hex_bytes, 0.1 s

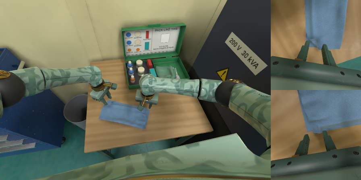R 59 638 319, 0 100 0, -98 0 20, 38. L -160 619 345, 16 98 -8, -43 0 -90, 35. Base. Head -11 56. Camera 687, 0 83 56, 100 0 0

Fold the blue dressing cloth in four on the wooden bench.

800800800800800800A6B80E7FA8078397EE793A23800800800800800
